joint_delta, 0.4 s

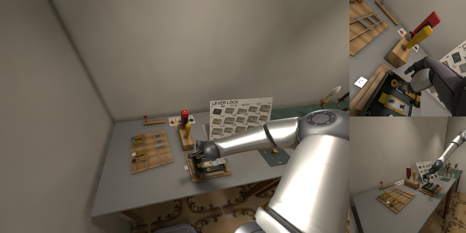R joints 134 46 13 128 34 41 -64, 447 -202 926, 0 4 -100, 99 -16 -1, 14, tips 12 21 104, 13 58 105, 5 36 62, -8 34 56. Torso joints 832. Base. Camera 132 -17 1511, 72 -13 -68, -17 -98 0

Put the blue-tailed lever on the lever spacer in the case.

R422321642403694580561500t500500500i500500500m500500500r500500500 B500500500
